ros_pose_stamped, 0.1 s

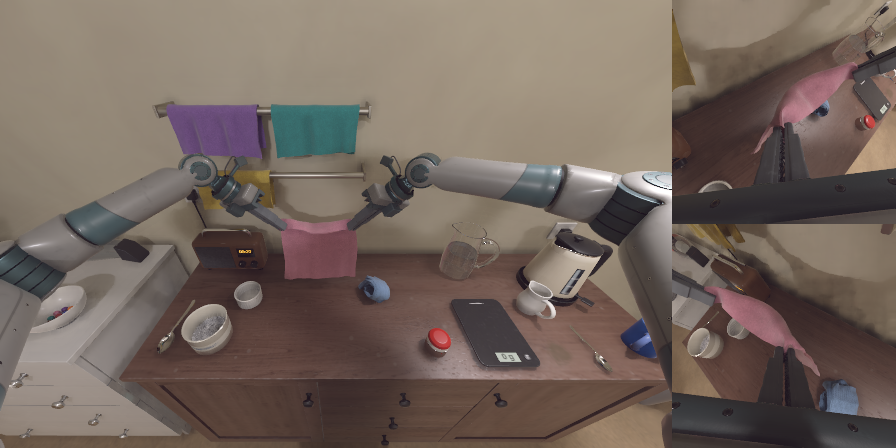R 699 -51 406, 24 58 -78, 48 -77 -42, 4. L 698 167 405, 24 -58 -78, -48 -77 43, 3. Base. Head 0 35. Camera 145 1 802, 82 0 -58, 0 -100 0
right_pose: {position: {x: 0.6987, y: -0.0505, z: 0.4055}, orientation: {x: -0.920, y: -0.206, z: -0.192, w: 0.273}}
right_gripper: {position: 0.0041}
left_pose: {position: {x: 0.6981, y: 0.1674, z: 0.4050}, orientation: {x: 0.921, y: -0.202, z: 0.188, w: 0.276}}
left_gripper: {position: 0.0031}
base: {forward: 0.0000, left: 0.0000, turn_left: 0.000}
head: {pan: 0.000, tilt: 0.610}

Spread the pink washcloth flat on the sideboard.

right_pose: {position: {x: 0.6981, y: -0.0488, z: 0.3762}, orientation: {x: -0.921, y: -0.205, z: -0.185, w: 0.274}}
right_gripper: {position: 0.0044}
left_pose: {position: {x: 0.6969, y: 0.1704, z: 0.3764}, orientation: {x: 0.922, y: -0.200, z: 0.185, w: 0.277}}
left_gripper: {position: 0.0040}
base: {forward: -0.0001, left: 0.0001, turn_left: 0.000}
head: {pan: -0.002, tilt: 0.610}
